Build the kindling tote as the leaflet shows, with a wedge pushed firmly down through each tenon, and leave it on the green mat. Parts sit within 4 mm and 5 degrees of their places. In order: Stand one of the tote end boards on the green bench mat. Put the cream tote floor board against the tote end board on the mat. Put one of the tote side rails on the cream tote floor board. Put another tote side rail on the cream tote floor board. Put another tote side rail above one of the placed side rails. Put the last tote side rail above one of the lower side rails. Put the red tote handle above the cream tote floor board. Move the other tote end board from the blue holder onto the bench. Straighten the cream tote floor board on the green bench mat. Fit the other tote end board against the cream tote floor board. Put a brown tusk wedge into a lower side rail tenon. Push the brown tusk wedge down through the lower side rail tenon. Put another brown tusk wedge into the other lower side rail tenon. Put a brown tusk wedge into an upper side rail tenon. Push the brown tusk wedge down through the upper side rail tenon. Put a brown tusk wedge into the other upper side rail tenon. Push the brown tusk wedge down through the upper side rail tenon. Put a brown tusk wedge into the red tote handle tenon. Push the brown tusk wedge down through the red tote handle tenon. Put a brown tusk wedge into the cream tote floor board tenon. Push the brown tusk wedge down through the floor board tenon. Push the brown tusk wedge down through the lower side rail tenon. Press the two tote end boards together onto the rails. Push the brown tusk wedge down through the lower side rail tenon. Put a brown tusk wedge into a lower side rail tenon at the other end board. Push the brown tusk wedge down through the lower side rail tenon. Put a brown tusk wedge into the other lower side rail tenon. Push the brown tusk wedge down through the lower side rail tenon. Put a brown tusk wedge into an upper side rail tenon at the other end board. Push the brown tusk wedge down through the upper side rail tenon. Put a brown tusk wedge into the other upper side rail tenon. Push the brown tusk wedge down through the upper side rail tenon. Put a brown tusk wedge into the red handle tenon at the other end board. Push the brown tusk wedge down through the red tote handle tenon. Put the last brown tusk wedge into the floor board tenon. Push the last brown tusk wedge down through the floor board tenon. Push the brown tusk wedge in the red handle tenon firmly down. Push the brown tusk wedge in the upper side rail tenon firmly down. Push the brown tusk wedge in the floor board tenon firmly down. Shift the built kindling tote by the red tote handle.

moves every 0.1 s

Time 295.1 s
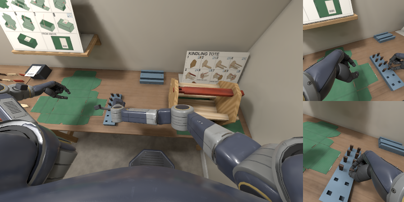C561 R436670331458591503506500600000t515535624i517554625m506544572r490540564l479539558e532608290 L378633335550587497494500400008t515470625i515437626m506456575r490460566l478461560e401613260 E504560

R501497499m500500497r500500497
R501494499m500500497r500500497l501500498
R501489499m500500497l501500498
R501484499m500500497r500500497l500500498
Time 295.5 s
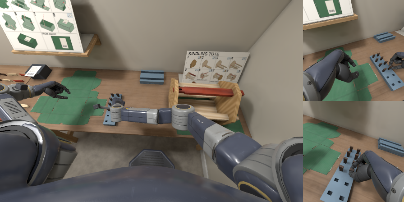C561 R436668331458591503506500600000t515536624i516554625m506544569r490540561l479539556e533608291 L378633335550587497494500400008t515470625i515437626m506456575r490460566l478461560e401613260 E504560

R501478499m500500497r500500497l500500498e503494508
R501474499e503492509
R501478499m500500497r500501498l500501498
R501485499
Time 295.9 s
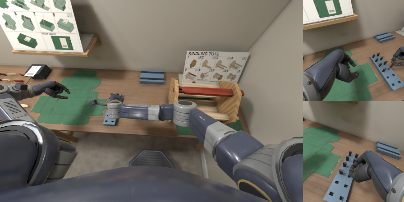C561 R436658331458591503506500600000t515536624i516554625m506544565r490540558l479540553e534605293 L378633335550587497494500400008t515470625i515437626m506456575r490460566l478461560e401613260 E504560

R501493498m500500497r500501498l500501498
hold
hold
Rm500501499r499502499l500501499
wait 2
R502499499
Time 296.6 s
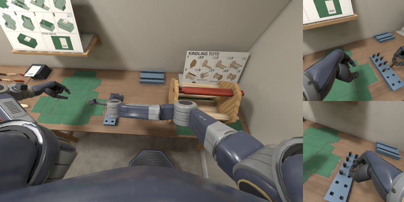C561 R436657331458591503506500600000t515536624i516554625m506545563r490542556l478542551e534605294 L378633335550587497494500400008t515470625i515437626m506456575r490460566l478461560e401613260 E504560

hold
R502500499
hold
hold
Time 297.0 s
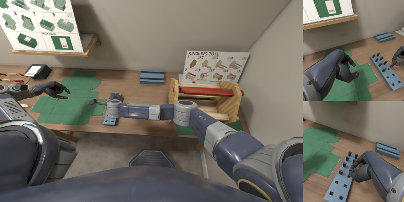C561 R436657331458591503506500600000t515536624i516554625m506545563r490542556l478542551e534605294 L378633335550587497494500400008t515470625i515437626m506456575r490460566l478461560e401613260 E504560

hold
R507494498
R514487498
R525479498500500501500
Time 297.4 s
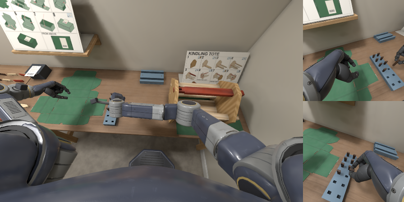C561 R439654331458591503506500600000t515536624i516554625m506545563r490542556l478542551e538606294 L378633335550587497494500400008t515470625i515437626m506456575r490460566l478461560e401613260 E504560

R535472498e534504504
R541469499501500501500e538502503
R544469500e538503499
R544469501501500501500e537502497
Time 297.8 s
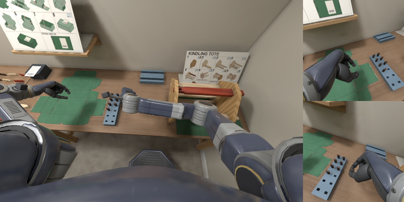C561 R456641331457590504506499600000t515536624i516554625m506545563r490542556l478542551e554608294 L378633335550587497494500400008t515470625i515437626m506456575r490460566l478461560e400613260 E504560

R544469501502500501500e537501495
R545470502e536500493
R546471501501500500500e535499492
R546471501502500501500e535497490
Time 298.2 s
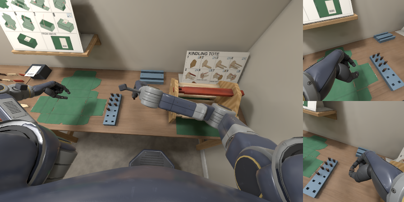C561 R478626332455589507506496600000t515536624i516554625m506545563r490542556l478542551e571608291 L377633335550587497494500400008t515470625i515437626m506456575r490460566l478461560e400613260 E504560

R546471502502500501500e534496489
R546471502502500501500e533494488
R546471501e532493487
R546471501501500500500e531492485
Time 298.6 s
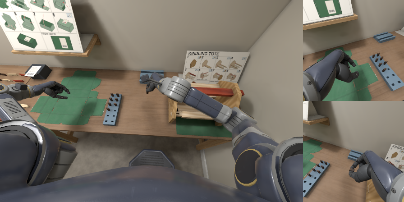C561 R495615333454588509507493600000t515536624i516554625m506545563r490542556l478542551e586607285 L377633335550587497494500400008t515470625i515437626m506456575r490460566l478461560e400613260 E504560

R546472501502500501500e531492482
R547473501e531491480
R548474500501500500500e529491478
R548477500502500500500e527492475
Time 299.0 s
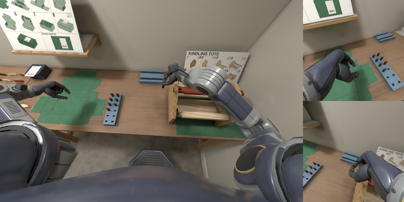C561 R518602334453588512507491599000t515536624i516554625m506545563r490542556l478542551e599603275 L377633335550587497494500400008t515470625i515437626m506456575r490460566l478461560e400613260 E504560

R549480499502500500500e525494471
R551484499502501499500e521496467
R552488498502501499500e517498464
R553492497502501498500e513501462
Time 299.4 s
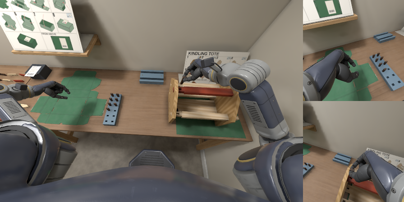C561 R541595334455588515508487599000t515536624i516554625m506545563r490542556l478542551e609601260 L377633335550587497494500400008t515470625i515437626m506456575r490460566l478461560e400613260 E504560

R553496497502502498500e508503462
R553499497502502498500e504504463
R553500497503502498500e501505466
R553501496503502498500e499504470
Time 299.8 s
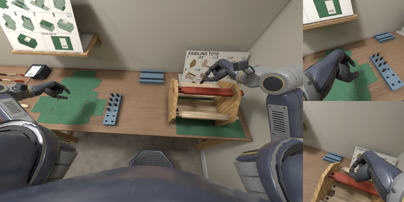C561 R562595333457588519510483598000t515536624i516554625m506545563r490542556l478542551e611603244 L377633335550587497494500400008t515470625i515437626m506456575r490460566l478461560e400613260 E504560

R553502496502502498500e498503474
R553503496502502497500e497502478
R553503495502502497500e498501482
R553504495502501498500e499500485
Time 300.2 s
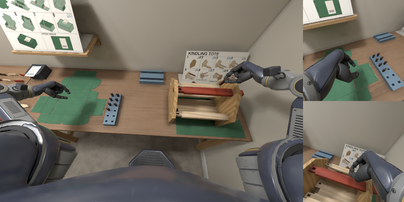C561 R588596332462589524513479597000t515536624i516554625m506545563r490542556l478542551e610604233 L377633335550587497494500400008t515470625i515437626m506456575r490460566l478461560e400613260 E504560

R552504496502501498500e500499489
R548505496502502498500e500498492
R543506495502502499500e500499494
R536508496502501500500t502512496i502490497r500501500e500500496
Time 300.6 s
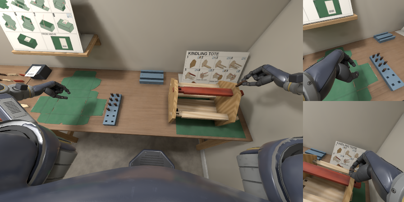C561 R609599331463589528514476596000t515536624i516554625m506545563r490542556l478542551e609604229 L377633335550587497494500400008t515470625i515437626m506456575r490460566l478461560e400613260 E504560

R529509497
R521513497501500502500
R515516498501499504500
R508514499501499505500
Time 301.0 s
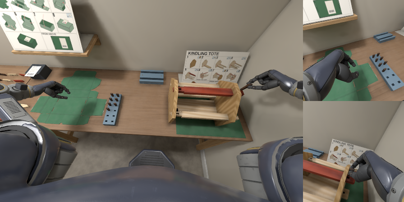C561 R617604330460587529514475596000t515537624i517555626m506545563r490543556l478542551e608605229 L377633335550587497494500400008t515470625i515437626m506456575r490460566l478461560e400613260 E504560

R503510499501499504500
hold
R500501498
hold
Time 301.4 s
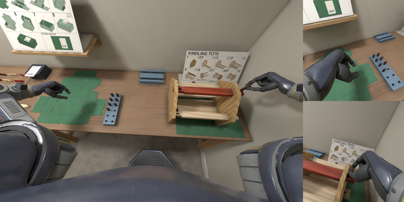C561 R618607330457585529514475596000t515537624i517555626m506545563r490543556l478542551e607607229 L377633335550587497494500400008t515470625i515437626m506456575r490460566l478461560e400613260 E504560

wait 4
R499499500
hold
hold
hold
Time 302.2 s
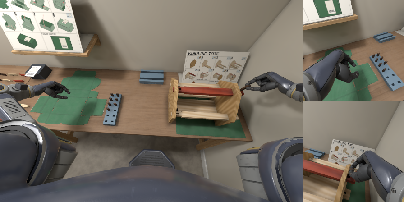C561 R618607330457585529514475596000t515537624i517555626m506545563r490543556l478542551e607607229 L377633335550587497494500400008t515470625i515437626m506456575r490460566l478461560e400613260 E504560

R498505497504503500500t502510497
R495509495508507500500
R496508496506505500500e475522499
R498505497e486513505
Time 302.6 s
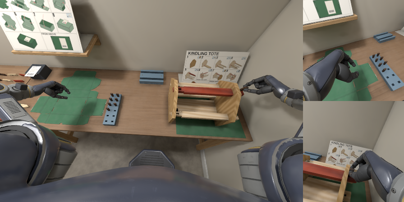C561 R616610330459583538521468592000t515536624i517554626m506545563r490543556l478542551e599614228 L377633335550587497494500400008t515470625i515437626m506456575r490460566l478461560e400613260 E504560

R500503497e493507505
R500501496e494505504
R500500495500500500500e494504503
R500500495e495504503
